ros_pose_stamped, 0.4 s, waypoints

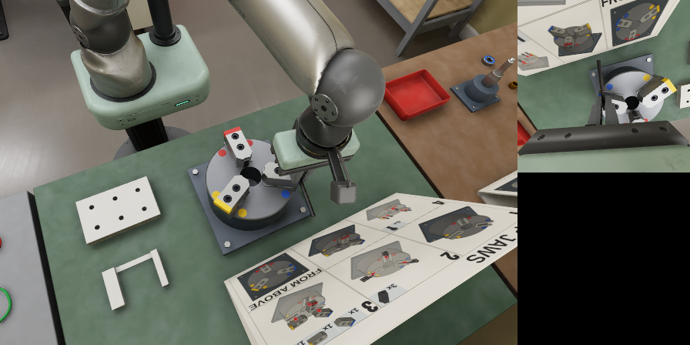R 539 204 152, -3 1 -100, -18 -98 0, 5. Base. Camera 692 3 618, -36 27 -89, 45 89 9
pose: {position: {x: 0.5388, y: 0.2043, z: 0.1519}, orientation: {x: -0.996, y: 0.092, z: 0.017, w: 0.003}}
gripper: {position: 0.0050}
base: {forward: 0.0000, left: 0.0000, turn_left: 0.000}

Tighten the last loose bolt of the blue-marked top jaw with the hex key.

pose: {position: {x: 0.5402, y: 0.2039, z: 0.1517}, orientation: {x: -0.995, y: 0.100, z: 0.020, w: 0.001}}
gripper: {position: 0.0200}
base: {forward: 0.0000, left: -0.0006, turn_left: 0.000}
